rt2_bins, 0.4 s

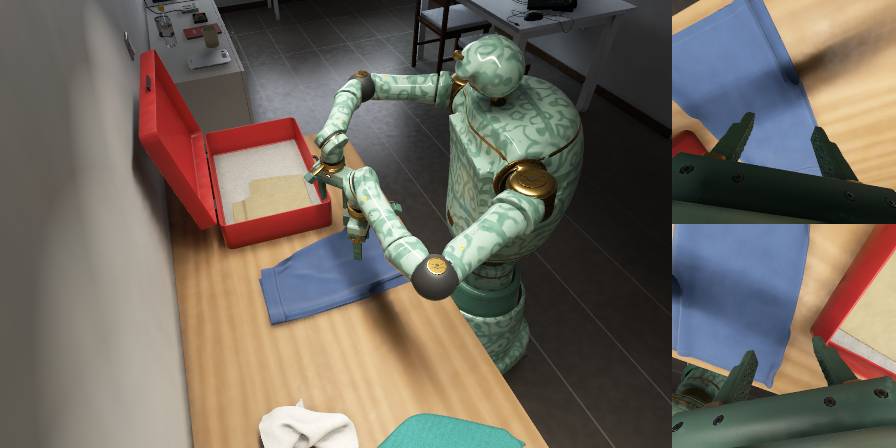R 501 -51 177, 0 0 -100, 79 -62 0, 68. L 448 148 182, 0 -1 -100, 38 93 -1, 70. Base. Camera 560 982 1080, -4 -72 -70, -99 10 -4

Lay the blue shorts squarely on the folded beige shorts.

0 127 131 116 128 128 176 91 130 128 115 128 129 79 86 128 128 128
